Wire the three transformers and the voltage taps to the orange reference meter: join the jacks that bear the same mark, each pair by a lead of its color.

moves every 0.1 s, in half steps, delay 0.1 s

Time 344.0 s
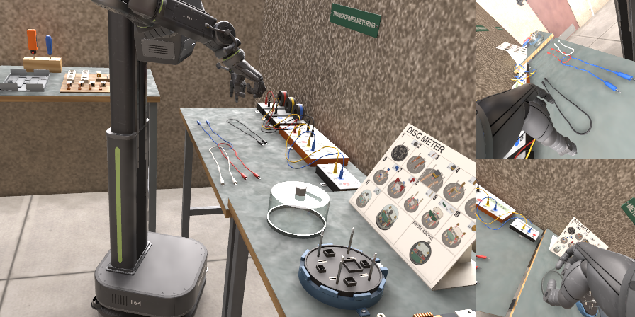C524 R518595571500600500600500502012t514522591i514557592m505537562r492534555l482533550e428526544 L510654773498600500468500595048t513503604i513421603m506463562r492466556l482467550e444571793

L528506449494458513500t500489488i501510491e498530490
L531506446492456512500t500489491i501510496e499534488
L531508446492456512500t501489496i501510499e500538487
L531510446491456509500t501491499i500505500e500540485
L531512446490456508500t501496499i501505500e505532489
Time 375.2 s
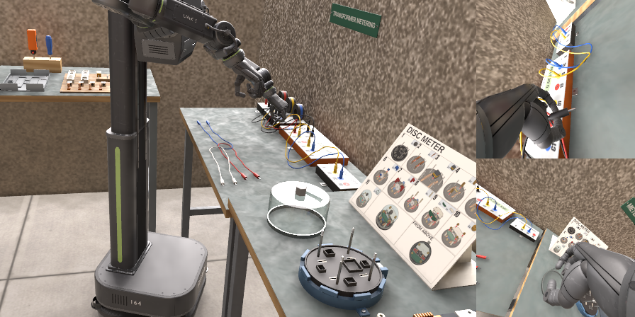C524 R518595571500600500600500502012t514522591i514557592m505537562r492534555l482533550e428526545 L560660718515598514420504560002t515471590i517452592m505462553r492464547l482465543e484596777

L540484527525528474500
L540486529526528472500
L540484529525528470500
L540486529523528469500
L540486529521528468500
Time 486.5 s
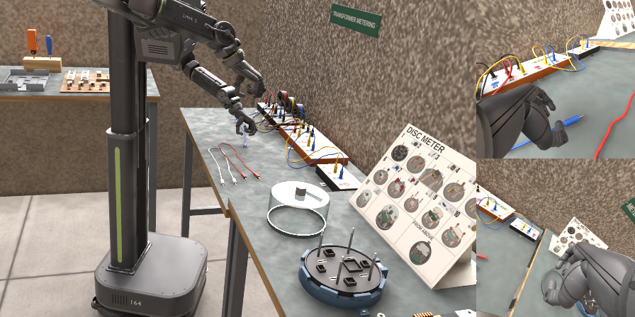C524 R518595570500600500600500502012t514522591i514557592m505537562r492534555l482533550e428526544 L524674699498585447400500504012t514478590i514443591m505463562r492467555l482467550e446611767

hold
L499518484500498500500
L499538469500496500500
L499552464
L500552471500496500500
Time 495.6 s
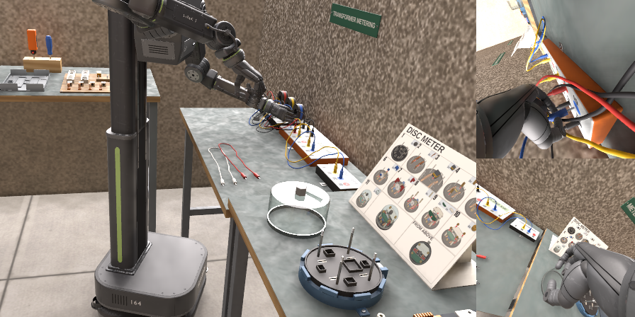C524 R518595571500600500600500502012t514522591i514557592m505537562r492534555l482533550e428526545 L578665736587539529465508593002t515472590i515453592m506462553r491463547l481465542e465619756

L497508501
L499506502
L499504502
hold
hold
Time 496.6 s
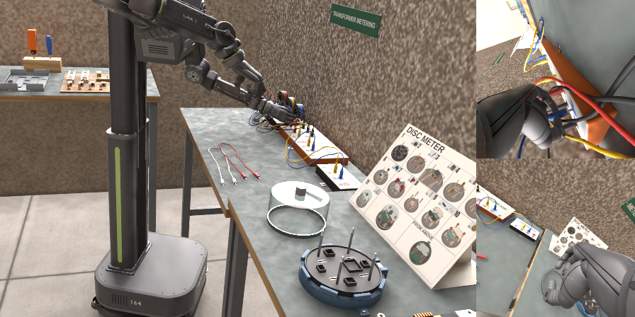C524 R518595570500600500600500502012t514522591i514557592m505537562r492534555l482533550e428526544 L578666736587539529465508593001t514471590i517453592m506462553r491463547l482465542e465620754

L499506502504500502500r500500499
L498508504499500502500t505474481
L498514504490500502500t506473480i507526477
L498518504483500503500
L498522505478500505500
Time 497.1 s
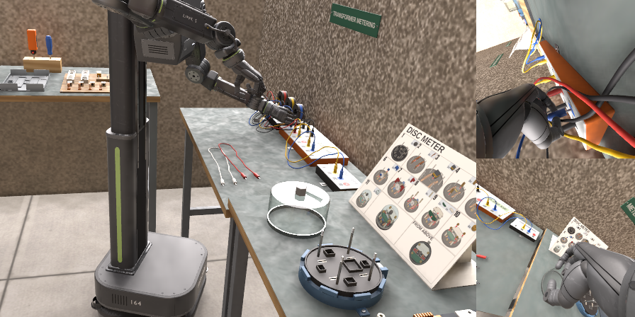C524 R518595570500600500600500502012t514522591i514557592m505537562r492534555l482533550e428526544 L578667736587540528466507594000t513469589i515453592m506462553r492464547l482465543e466620754

L498524505475500506500
L498526505480500504500e508510477
L500524504488500503500e506510477
hold
L499514502501500503500
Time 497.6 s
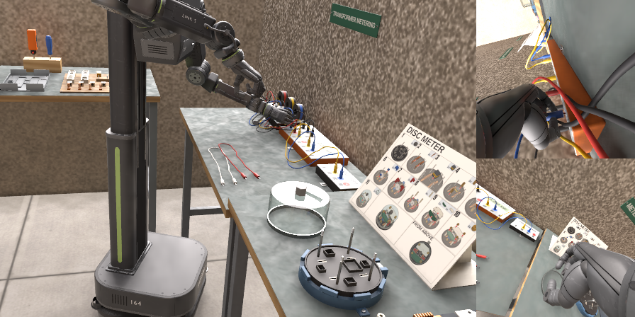C524 R517595570501600500600499502012t514522591i514557592m505537562r492534555l482533550e428526544 L578670736586546522466520592000t508468588i515452592m506462553r492464547l482465543e467622751

L499502502514500498500
L500494500524498496500
L500494500522498495500
hold
L498496499505500498500
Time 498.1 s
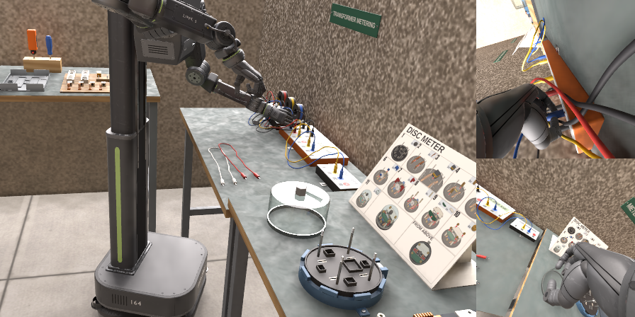C524 R518595571500600500600500502012t514522591i514557592m505537562r492534555l482533550e428526544 L578670736587542527466512593000t511468588i515452592m506462553r492464547l482465543e466622751

hold
hold
Lt507476482i507526477
Lt506479487i505523482m500500499l500500499
L498494499t505483490i504520486
L498492499t505487494i503516490m500500498r500499499
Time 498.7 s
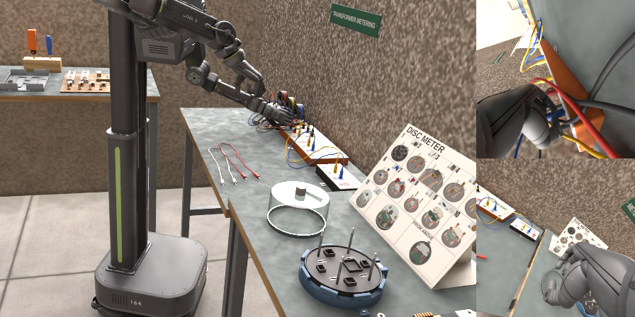C524 R518595571500600500600500502012t514522591i514557592m505537562r492534555l482533550e428526545 L578670736587541527466510593000t512469589i516452592m506462552r492464546l482465543e466622751

L498492499t504492497i502512494
L498490499t503494498i501510495m500499500
Lt502494498i501508496m500500501
Lt502495498i502507496r500501501
Lt501495498i501506496m500501501l500500501
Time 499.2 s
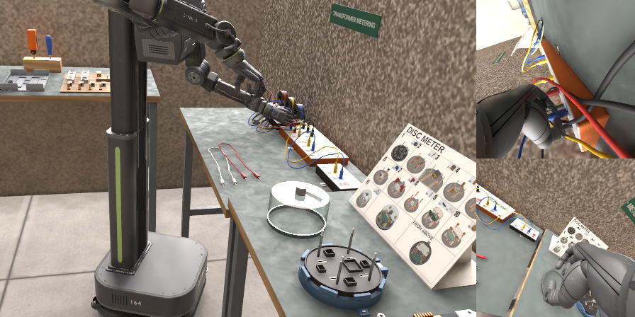C524 R518595571500600500600500502012t514522591i514557592m505537562r492534555l482533550e428526545 L578669736587541527466510593002t514471590i515453593m506462552r492463546l482465542e466621752

Li501506497m500501502r500501502
Lt500496499i500505497m500501503l501501502
Li501505497
Lt500497499i501502498m500500503r500500501l501501502
L499496502t500501499i500497498m500500504r500503503l500501503
Lt499503500i499494499m500500505r500501504l500501505
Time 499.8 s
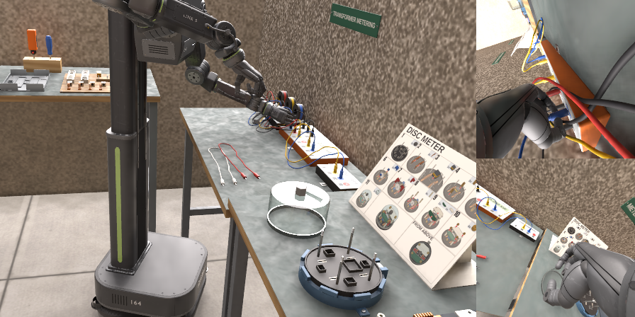C524 R518595571500600500600500502012t514522591i514557592m505537562r492534555l482533550e428526545 L578669736587541528466510593002t515472591i515452593m506463556r492464548l482466545e466621752

Li499494499m500500505r500501503
L497500501t499503500m500500504r500500502l500501503
Lt500502500r500500502l500500501
Ll500500501
Lr500500502
Lm499500501
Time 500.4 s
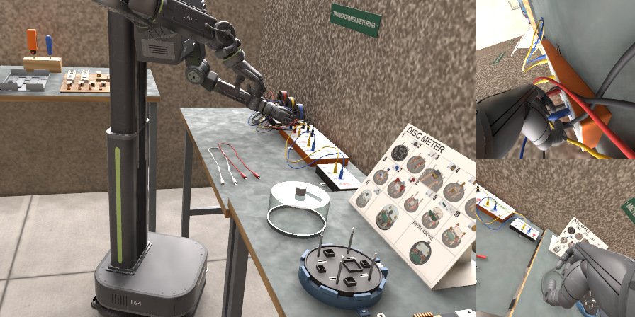C524 R518595570500600500600500502012t514522591i514557592m505537562r492534555l482533550e428526545 L578668736587541528466510593009t514476590i515445592m506463562r492466554l482467550e466621753

L499498502502500501500t501500500r500500502
L498498499505500502500
L498496499511500505500m500500501
L497494497514500504500
L496494498514500504500
hold
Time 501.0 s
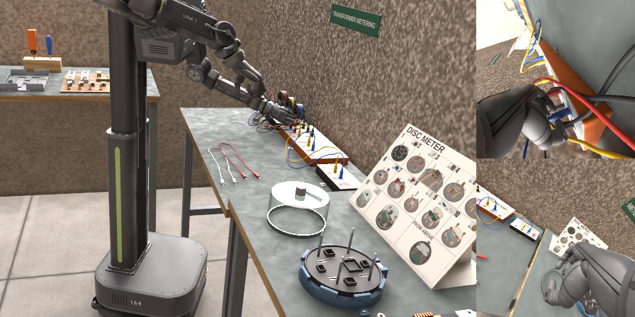C524 R518595570500600500600500502012t514522591i514557592m505537562r492534555l482533550e428526545 L578668736586541530465504594009t515476590i515445592m505463563r492466556l482467550e467619757

hold
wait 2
Lm500500499
Lt499498500i500503500
Lt500495500i501505500
Li501505500
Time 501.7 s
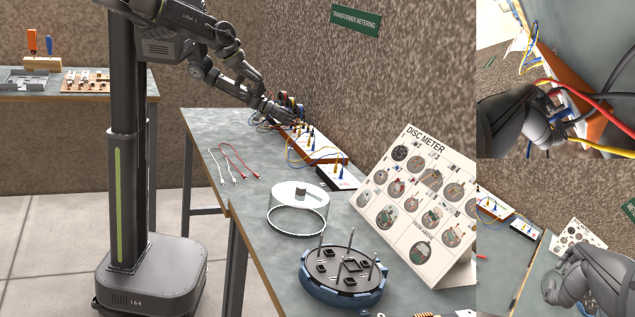C524 R518595571500600500600500502012t514522591i514557592m505537562r492534555l482533550e428526545 L578667736586541531465500594008t515475590i515446592m505463562r492466556l482467550e468617760

Lt500501500i501505500
Li500505500
Li500505500
Lt500498499i500503498
Lt501493497i501506496m500500498r500500498l501500498
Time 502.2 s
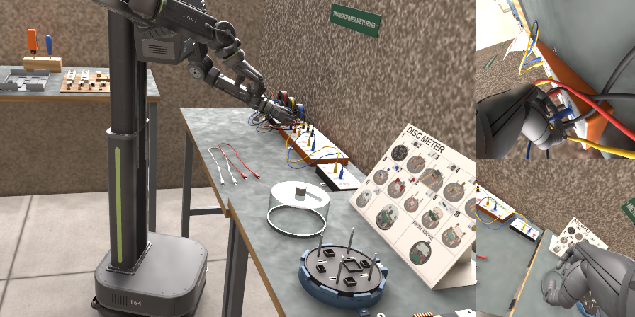C524 R518595570500600500600500502012t514522591i514557592m505537562r492534555l482533550e428526545 L578667735586541531466501594005t514475591i515453592m505464562r492466556l482467550e468617760

Lt501488495i502509494m500500497
Lr500500497
Li502509495m500500497l500500498
Lt501490496r500500498
Lm500500497r500500498l500500498
Li502510495r500500498l501500498
